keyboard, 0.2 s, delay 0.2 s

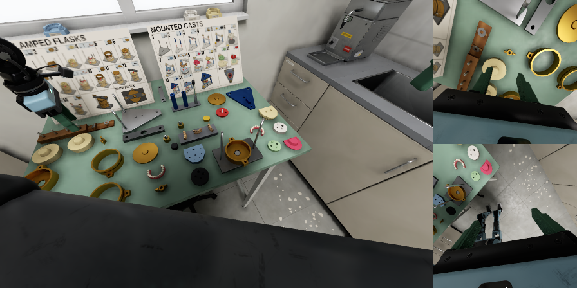R 347 107 179, 0 100 0, 99 0 -14, 110. L -474 341 336, 0 100 0, 61 0 -80, 53. Base. Head 8 54. Camera 1341, 0 81 59, 100 0 0

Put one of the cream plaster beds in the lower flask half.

L> a11 f22 w1 q1
